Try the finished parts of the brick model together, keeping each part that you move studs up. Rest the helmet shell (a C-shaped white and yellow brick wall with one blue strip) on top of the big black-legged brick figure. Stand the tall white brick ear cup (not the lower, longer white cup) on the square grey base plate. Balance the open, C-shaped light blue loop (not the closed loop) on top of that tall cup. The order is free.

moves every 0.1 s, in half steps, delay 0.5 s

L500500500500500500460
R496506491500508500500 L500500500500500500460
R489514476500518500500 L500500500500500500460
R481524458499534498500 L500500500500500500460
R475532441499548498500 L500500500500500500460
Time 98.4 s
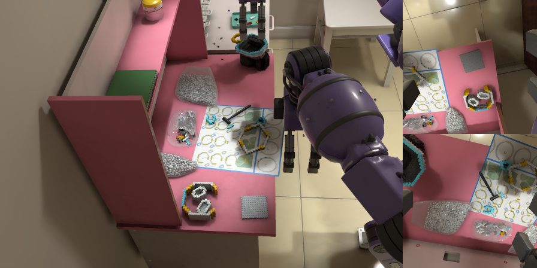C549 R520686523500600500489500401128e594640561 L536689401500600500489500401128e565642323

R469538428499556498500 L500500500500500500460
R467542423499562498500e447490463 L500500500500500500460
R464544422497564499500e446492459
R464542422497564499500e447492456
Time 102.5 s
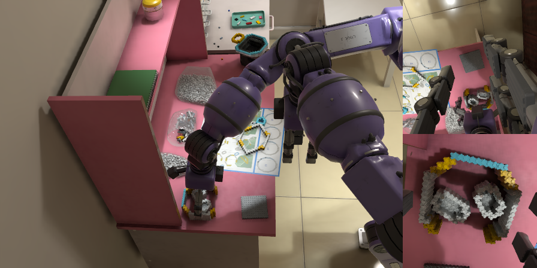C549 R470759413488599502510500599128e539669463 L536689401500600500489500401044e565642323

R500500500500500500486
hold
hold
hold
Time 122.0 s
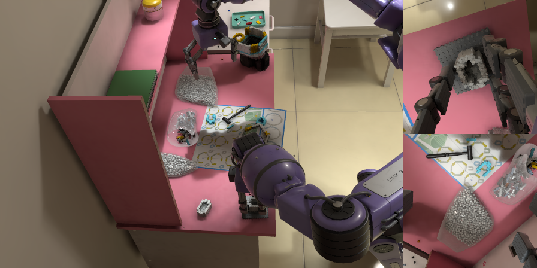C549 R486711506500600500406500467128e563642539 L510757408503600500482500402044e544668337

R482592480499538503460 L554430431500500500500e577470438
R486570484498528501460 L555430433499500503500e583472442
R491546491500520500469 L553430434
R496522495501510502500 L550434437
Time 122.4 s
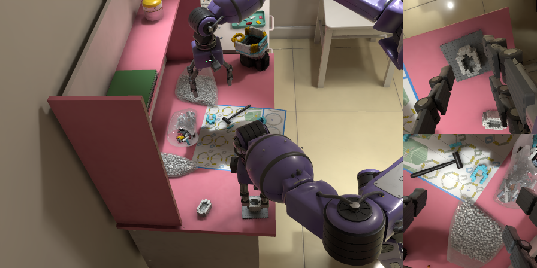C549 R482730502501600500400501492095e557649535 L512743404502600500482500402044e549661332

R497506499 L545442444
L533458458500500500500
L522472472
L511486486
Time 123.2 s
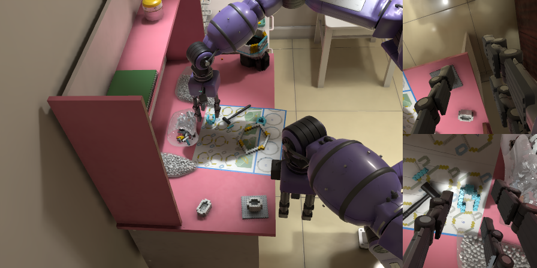C549 R477753497501600500403500525045e549660528 L533714378499600501483500402044e583651309

R499540498
R500544500 L500500500
R499532498
R502516499
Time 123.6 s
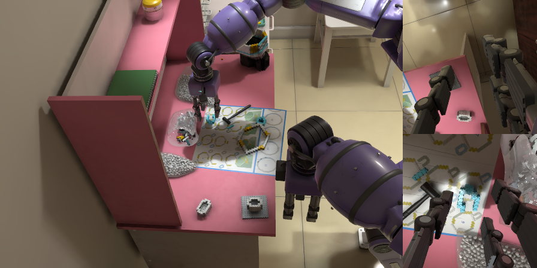C549 R477753497500600500403500525046e549660528 L535712376499600500482500402044e585651308

R500504500
hold
hold
hold
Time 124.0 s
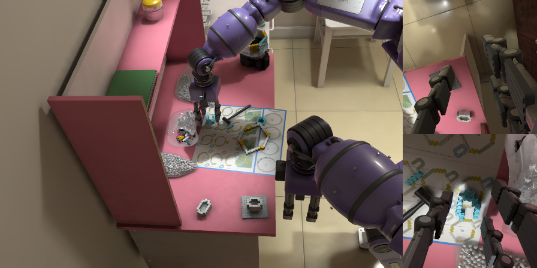C549 R477758497501600500403501525045e548664527 L535712376499600500483500402044e585651308

hold
hold
R500500500498500501486
hold
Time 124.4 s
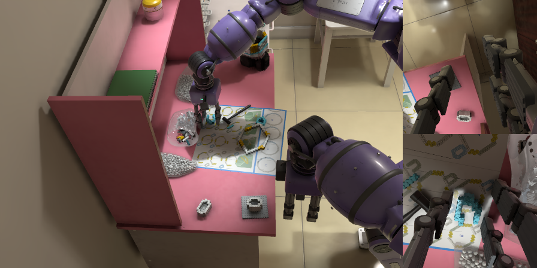C549 R477762497500600500403500525045e548665527 L535712376499600500483500402044e585651308

R501500502500500500500
R500500500
hold
hold
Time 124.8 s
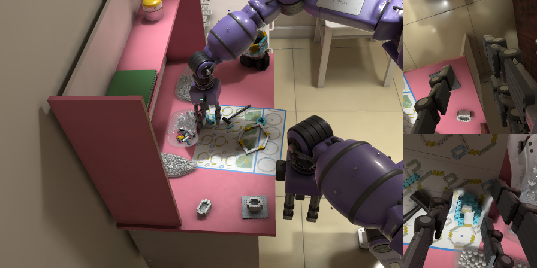C549 R477762497500600500403500525046e548665527 L535712376499600500483500402044e585651308

hold
hold
hold
hold
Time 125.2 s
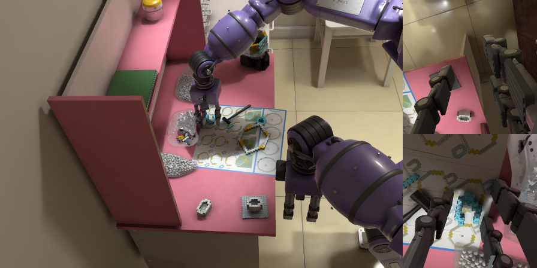C549 R477762497500600500403500525044e548665527 L535712376499600500483500402044e585651308

hold
R500482500
R502464499e504470500
R504444489500504500500e507462501
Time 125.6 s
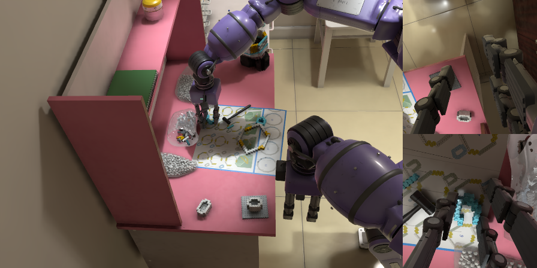C549 R477762497500600500403500525033e548665527 L535712376499600500483500402044e585651308

R509438472500512500500e506462499 Le500500500
R520454438500526500500e500462485
R530474407500540500500
R536486393500546500500 L499500498
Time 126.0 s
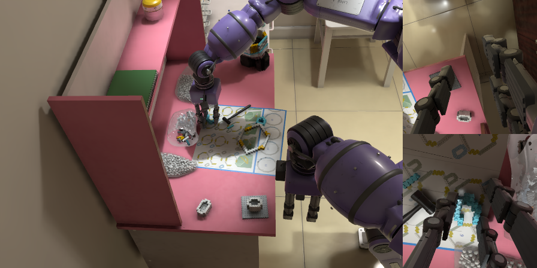C549 R477760497500600500403500525033e548664527 L535712376499600500483500402044e585651308

R537488390499546498500
R537488390499546498500
R536488391500546500500e484470437
R536488391500546500500e485468430
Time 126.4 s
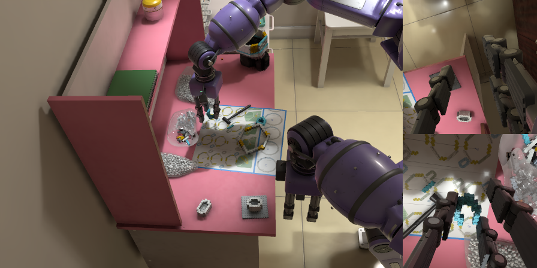C549 R480749490500600500406500535033e550656526 L535712376499600500483500402044e585651308

R537488390500546500500
R537490390497548499500
R536490393497548499500
R536490391500546500500
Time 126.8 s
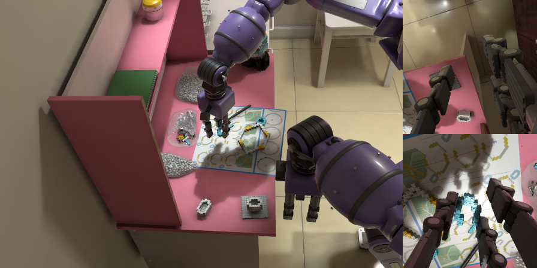C549 R488746466500600500424500565033e546650516 L535712376499600500483500402044e585651308

R536492391500546500500e500482414
R533500399498542501500e501490416 L500500500
R530508411498538501500e502498424
R523512434500530500500
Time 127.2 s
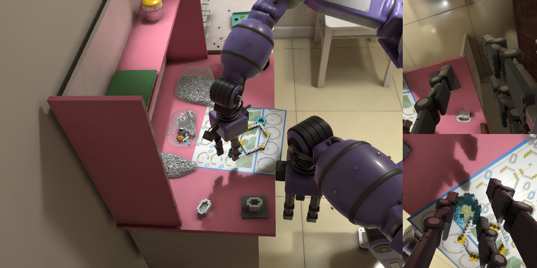C549 R496743441500600500452500588033e543644500 L535712376499600500483500402044e585651308

R515512456500520500500
R508508479
R502502495
hold
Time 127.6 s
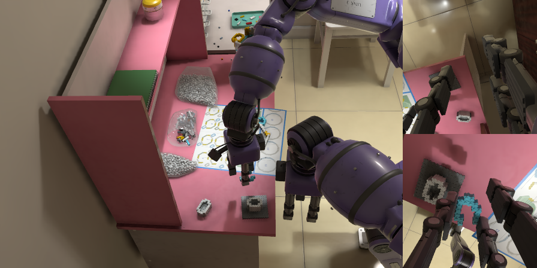C549 R504742418500600500485500599033e543641481 L535712376499600500483500402044e585651308

hold
R500516500
R500530500
R500534500
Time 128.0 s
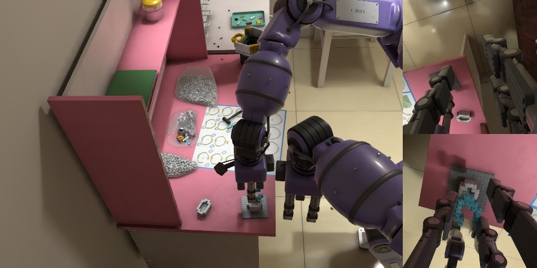C549 R508744407500600501501499600033e543642471 L535712376499600500483500402044e585651308

R499532498
R500524500
R500514500498502501500
R500506500
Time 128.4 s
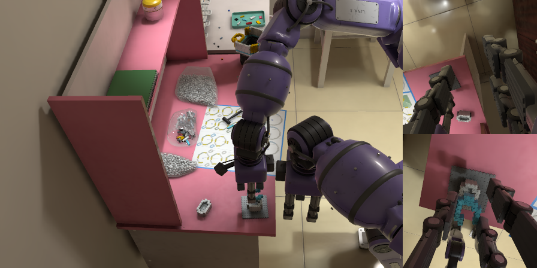C549 R508745407500600500501500600033e543642471 L535712376499600500483500402044e585651308

R500502500500500500500
hold
hold
R500500500500500500512
